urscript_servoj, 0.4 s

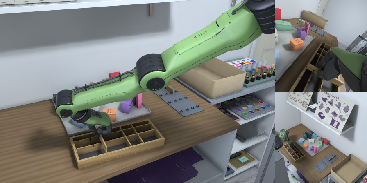R joints 43 28 25 -106 161, 414 -494 61, -4 -15 -99, -100 9 3, 0, tips 15 40 124, 22 55 125, 4 55 125, -10 40 66. Torso joints 811. Base. Camera 671 231 662, -44 -76 -48, -87 49 2
servoj([0.7589, 0.4950, 0.4304, -1.8582, 2.8114])
rq_move(254)
set_thumb([0.015, 0.040, 0.124])
set_index([0.022, 0.055, 0.125])
set_middle([0.004, 0.055, 0.125])
set_ring([-0.010, 0.040, 0.066])
set_torso([0.811])
set_base([0.000, 0.000, 0.0000])

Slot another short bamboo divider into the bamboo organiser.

servoj([0.7594, 0.4953, 0.4321, -1.8604, 2.8110])
rq_move(255)
set_thumb([0.015, 0.045, 0.123])
set_index([0.022, 0.052, 0.123])
set_middle([0.004, 0.052, 0.123])
set_ring([-0.009, 0.040, 0.066])
set_torso([0.805])
